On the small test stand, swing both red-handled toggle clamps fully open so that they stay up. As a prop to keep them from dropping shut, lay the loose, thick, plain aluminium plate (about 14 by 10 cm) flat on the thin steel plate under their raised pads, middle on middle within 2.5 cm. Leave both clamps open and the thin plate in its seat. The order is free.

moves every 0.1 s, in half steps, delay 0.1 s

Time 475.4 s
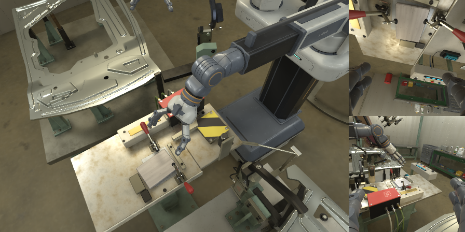C558 R469632457497518402402482499126t500425646i512574647m488574647e495623515 L481661330447576464564509424110t500564646i512437647m488438647e534617366

hold
hold
hold
hold
hold
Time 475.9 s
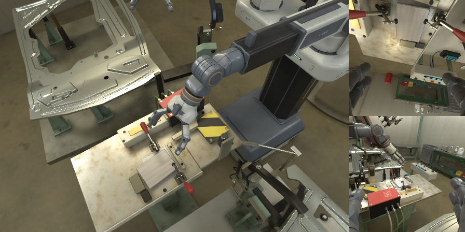C558 R469632457497518402402482499126t500425646i512574647m488574647e495623515 L481660331447576464564509424110t500564646i512437647m488438647e534617366

done
